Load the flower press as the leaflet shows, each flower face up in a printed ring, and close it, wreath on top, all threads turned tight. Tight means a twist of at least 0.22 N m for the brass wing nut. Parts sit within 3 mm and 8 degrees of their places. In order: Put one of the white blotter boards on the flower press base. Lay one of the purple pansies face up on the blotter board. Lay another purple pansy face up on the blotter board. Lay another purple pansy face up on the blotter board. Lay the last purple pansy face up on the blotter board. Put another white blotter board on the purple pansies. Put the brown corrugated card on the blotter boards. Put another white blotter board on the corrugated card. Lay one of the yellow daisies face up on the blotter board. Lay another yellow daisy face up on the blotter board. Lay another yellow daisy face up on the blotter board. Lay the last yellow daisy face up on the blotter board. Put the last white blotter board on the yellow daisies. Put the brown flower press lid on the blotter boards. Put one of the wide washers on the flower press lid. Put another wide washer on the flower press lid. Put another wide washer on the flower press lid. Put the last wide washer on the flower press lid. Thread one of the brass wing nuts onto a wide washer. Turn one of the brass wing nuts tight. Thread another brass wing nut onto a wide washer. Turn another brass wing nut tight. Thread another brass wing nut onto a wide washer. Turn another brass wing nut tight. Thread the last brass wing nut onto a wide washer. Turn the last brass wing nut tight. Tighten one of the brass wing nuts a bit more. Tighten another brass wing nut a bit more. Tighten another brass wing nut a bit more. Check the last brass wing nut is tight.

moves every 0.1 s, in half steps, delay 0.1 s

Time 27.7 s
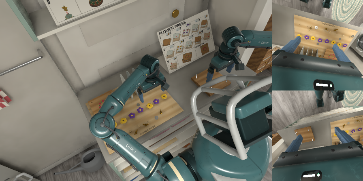C552 R573670387500600500412500452110e646634386 L495687379500600500413500452110e450644320

hold
B500499499
B501496497
B503491493
B505486489
B506482486
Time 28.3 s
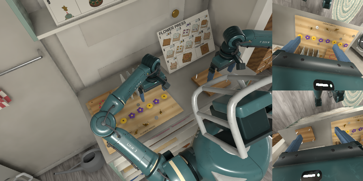C552 R575670388500600501412500453110e648634386 L497687380500600500412500452110e452644322

B507478484
B508474481
B509471479
B510468476
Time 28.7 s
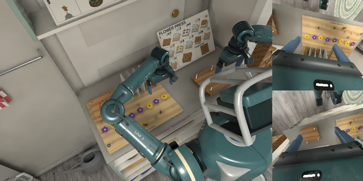C552 R586670394500600501410500457110e659634389 L508687391500600500410500457110e460644335

B510466474
B511465473
B511464473
B511463472
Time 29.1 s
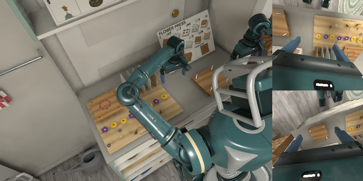C552 R605670403499600500407500464110e676634392 L526687406499600500407499464110e474644353

B511462471
B511463471
B511464472
B511466474
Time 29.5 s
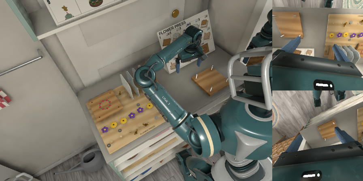C552 R626670411500600500404500472110e696634394 L548687421499600500404499472110e491644373

B510467476
B509470478
B509473480
B508477482
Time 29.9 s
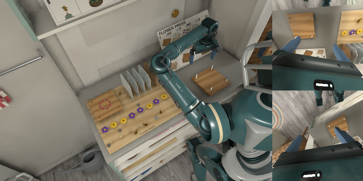C552 R645670417500600500402500480110e714634394 L568687432499600500402499479110e508644389

B506480485
B505484488
B504489491
B502493494
